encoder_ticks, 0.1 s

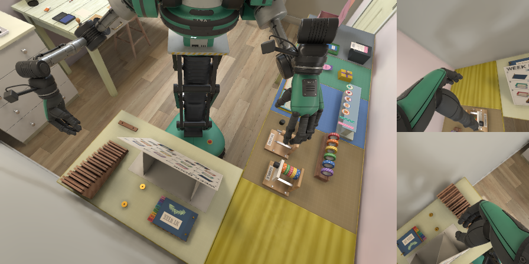R joints 3 51 18 97 59 -93 99, 446 -458 1104, 39 66 -64, 4 -70 -71, 15, tips 15 32 125, 21 62 125, 4 61 125, -12 62 122, -28 65 109. L joints 57 25 -20 101 31 -110 24, 537 202 1296, 0 0 -100, -100 0 0, 96, tips 15 12 123, 21 -106 124, 4 -106 125, -13 -107 122, -28 -104 102. Torso joints 444. Base. Camera 818 -65 1739, -49 7 -87, 4 100 5
2080,2629,2257,3155,2720,994,3179,15,15,32,125,21,62,125,4,61,125,-12,62,122,-28,65,109,2693,2327,1818,3192,2398,801,2320,96,15,12,123,21,-106,124,4,-106,125,-13,-107,122,-28,-104,102,444,0,0,2048

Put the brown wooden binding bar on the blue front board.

2090,2630,2246,3149,2719,994,3181,14,15,32,125,21,63,125,4,61,125,-12,62,121,-28,65,109,2694,2326,1818,3183,2398,806,2317,96,15,12,123,21,-106,124,4,-106,125,-13,-107,122,-28,-104,102,444,-5,1,2032
